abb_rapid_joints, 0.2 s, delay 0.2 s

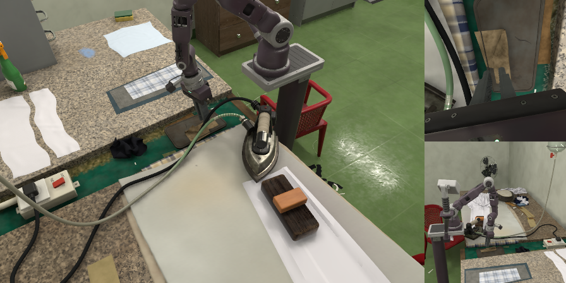R joints 8 48 -1 128 31 15 134, 355 -47 35, -13 14 -98, 12 -98 -15, 16. Camera 770 707 819, -35 -59 -73, -85 53 -2
MoveAbsJ [7.7,47.6,-1.1,128.3,30.9,14.8,133.5], vmax, fine, tool0;
g_MoveTo 16.0;

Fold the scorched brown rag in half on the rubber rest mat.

MoveAbsJ [6.7,35.1,-9.7,134.3,29.2,16.9,133.7], vmax, fine, tool0;
g_MoveTo 42.0;
